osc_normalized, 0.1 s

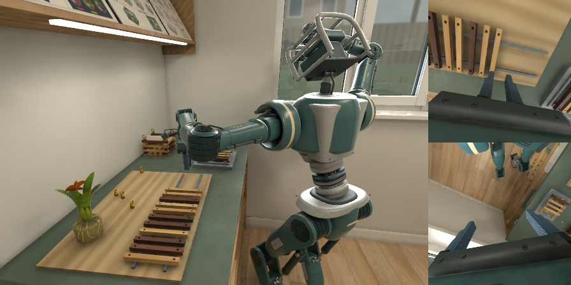R 302 -183 457, 0 0 -100, 0 100 0, 110. L 270 470 133, 1 1 -100, 81 -58 0, 24. Base. Camera -574 776 550, 84 -43 -34, -46 -89 -2

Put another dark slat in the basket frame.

[0.000, 0.000, 0.000, 0.000, 0.000, 0.000, -1.00, -0.092, 0.098, -0.059, 0.000, 0.000, 0.000, 0.56, 0.000, 0.000, 0.000]
